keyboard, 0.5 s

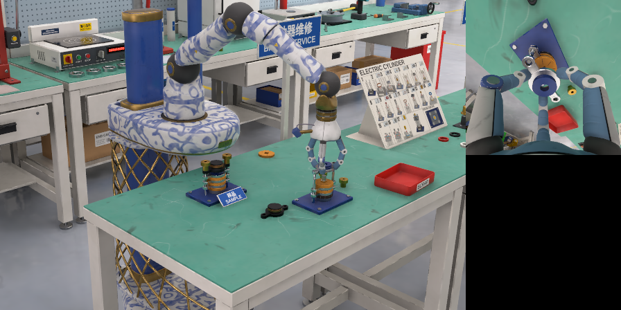R 278 729 1857, 2 100 1, 29 -2 96, 48, tips 0 -30 146, 28 15 146, -29 17 146. Base. Camera 848, 0 35 94, 100 -1 0

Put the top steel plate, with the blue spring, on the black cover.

> a55 r21 s29 k1 j1 x15 index -1 1 0
